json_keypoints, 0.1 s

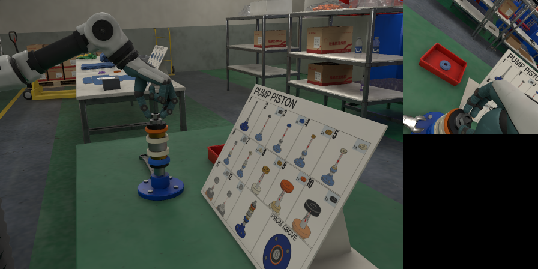R 579 -465 1006, -1 0 -100, 98 -21 -1, 20, tips 17 29 124, 24 63 124, 6 65 124, -10 40 58, -22 40 53. Base. Camera 333 -1316 1209, 38 88 -29, 91 -40 -4
{"arm": {"points": [579.6, -465.2, 1126.3, 559.0, -460.7, 1006.5, 598.3, -469.2, 1006.2], "thumb": [16.7, 28.9, 123.9], "index": [23.6, 63.4, 124.3], "middle": [6.2, 64.7, 124.5], "ring": [-9.9, 40.3, 57.7], "little": [-22.0, 40.2, 52.6]}, "base": [0.0, 0.0, 0.000]}

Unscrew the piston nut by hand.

{"arm": {"points": [580.0, -464.2, 1126.2, 564.2, -450.1, 1006.3, 595.0, -478.2, 1006.2], "thumb": [16.6, 28.9, 123.9], "index": [23.6, 64.3, 124.4], "middle": [6.2, 65.2, 124.4], "ring": [-9.9, 40.3, 59.6], "little": [-21.1, 40.2, 54.5]}, "base": [0.1, 0.1, 0.000]}
